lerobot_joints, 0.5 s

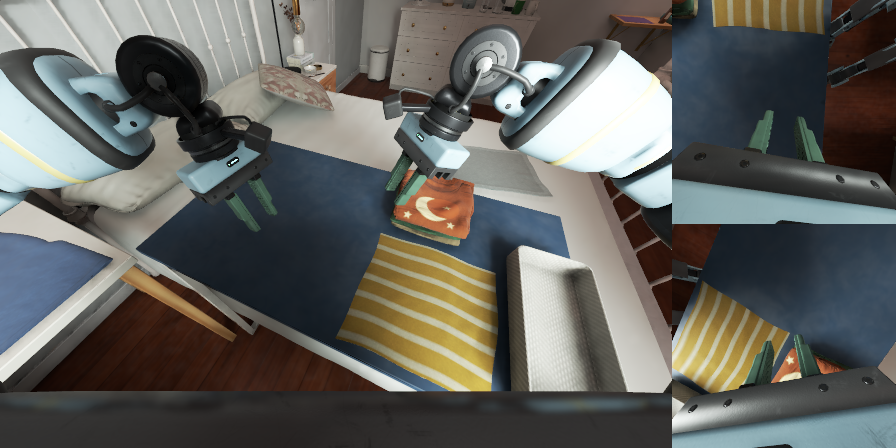R joints 117 35 -71 97 -80 93 -46, 520 -114 942, -8 31 -95, 95 31 2, 30. L joints 117 40 -72 108 -75 94 -56, 460 127 941, -14 -26 -95, -82 58 -4, 30. Torso joints 337. Base. Head 0 52. Camera 212 0 1231, 62 0 -78, 0 -100 0
{"right_j1.pos": 116.9, "right_j2.pos": 35.1, "right_j3.pos": -71.2, "right_j4.pos": 96.5, "right_j5.pos": -79.5, "right_j6.pos": 92.6, "right_j7.pos": -45.6, "right_grip.pos": 27, "left_j1.pos": 117.0, "left_j2.pos": 40.0, "left_j3.pos": -71.6, "left_j4.pos": 107.9, "left_j5.pos": -75.2, "left_j6.pos": 94.4, "left_j7.pos": -55.6, "left_grip.pos": 27, "t1.pos": 337.5, "forward.pos": 0.0, "left.pos": 0.0, "turn_left.pos": 0.0, "pan.pos": 0.0, "tilt.pos": 51.5}

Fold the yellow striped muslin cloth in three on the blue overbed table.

{"right_j1.pos": 118.1, "right_j2.pos": 32.1, "right_j3.pos": -72.8, "right_j4.pos": 94.7, "right_j5.pos": -80.4, "right_j6.pos": 96.8, "right_j7.pos": -54.4, "right_grip.pos": 27, "left_j1.pos": 118.2, "left_j2.pos": 37.3, "left_j3.pos": -73.7, "left_j4.pos": 112.3, "left_j5.pos": -76.0, "left_j6.pos": 99.0, "left_j7.pos": -68.1, "left_grip.pos": 27, "t1.pos": 337.9, "forward.pos": 0.1, "left.pos": -0.2, "turn_left.pos": 0.0, "pan.pos": 0.0, "tilt.pos": 51.5}
